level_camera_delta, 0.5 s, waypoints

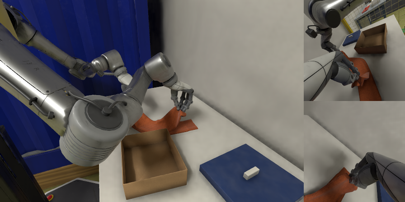R 108 339 597, -1 100 0, 92 1 39, 0, tips 17 42 134, 25 54 136, 9 55 136, -11 52 132. L -116 340 657, 0 100 0, -83 0 55, 0, tips 18 -49 133, 26 -58 137, 3 -52 136, -11 -51 131. Base. Camera 456, -3 45 89, 100 6 0

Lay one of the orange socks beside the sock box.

R532573524500494499500t504537481i494478489m497487493 L485574537499495499500t504467482i493524488m502512494r500499500 B500500500
